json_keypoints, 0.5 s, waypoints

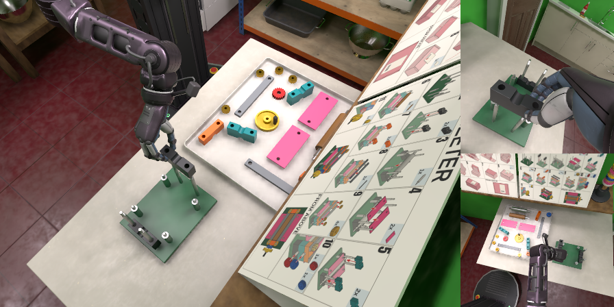R 464 -543 188, 27 0 -96, -2 -100 0, 17, tips 13 24 105, 20 54 106, 6 54 106, -8 34 48, -18 34 43. Base. Camera 806 -712 802, -32 35 -88, 79 61 -4
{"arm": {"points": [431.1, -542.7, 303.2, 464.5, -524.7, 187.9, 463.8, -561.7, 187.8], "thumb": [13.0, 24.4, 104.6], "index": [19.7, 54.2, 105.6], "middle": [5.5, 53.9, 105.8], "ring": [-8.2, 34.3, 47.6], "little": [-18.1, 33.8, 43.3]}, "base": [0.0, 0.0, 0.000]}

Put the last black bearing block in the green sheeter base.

{"arm": {"points": [426.5, -538.6, 219.7, 465.5, -529.9, 106.0, 465.1, -552.1, 106.3], "thumb": [14.7, 41.2, 99.6], "index": [18.6, 46.0, 103.3], "middle": [5.0, 45.3, 102.5], "ring": [-8.3, 34.4, 47.4], "little": [-17.8, 33.8, 43.3]}, "base": [-0.1, 0.0, 0.000]}
